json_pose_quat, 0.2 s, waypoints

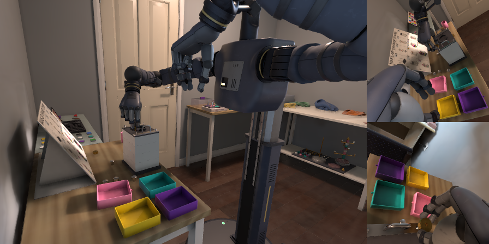R 491 -86 208, 0 1 -100, 31 95 0, 16, tips 15 31 124, 24 61 125, 5 63 125, -10 43 56, -22 42 51. L 420 249 397, 0 0 -100, -34 94 0, 26, tips 15 -26 124, 24 -67 125, 6 -67 125, -10 -40 66, -21 -39 60. Base. Camera 649 680 437, -41 -87 -26, -91 42 3
{"right": {"position": [0.491, -0.086, 0.208], "rotation": [0.001, -0.157, -0.988, -0.002], "gripper": 0.016, "thumb": [0.015, 0.031, 0.124], "index": [0.024, 0.061, 0.125], "middle": [0.005, 0.063, 0.125], "ring": [-0.010, 0.043, 0.056], "little": [-0.022, 0.042, 0.051]}, "left": {"position": [0.420, 0.249, 0.397], "rotation": [0.000, 0.174, -0.985, -0.001], "gripper": 0.026, "thumb": [0.015, -0.026, 0.124], "index": [0.024, -0.067, 0.125], "middle": [0.006, -0.067, 0.125], "ring": [-0.010, -0.040, 0.066], "little": [-0.021, -0.039, 0.060]}, "base": [0.000, 0.000, 0.000]}

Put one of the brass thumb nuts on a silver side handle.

{"right": {"position": [0.490, -0.087, 0.205], "gripper": 0.001, "thumb": [0.017, 0.050, 0.118], "index": [0.022, 0.051, 0.123], "middle": [0.005, 0.055, 0.122], "ring": [-0.011, 0.043, 0.055], "little": [-0.021, 0.041, 0.052]}, "left": {"middle": [0.006, -0.068, 0.125], "ring": [-0.010, -0.041, 0.066]}}
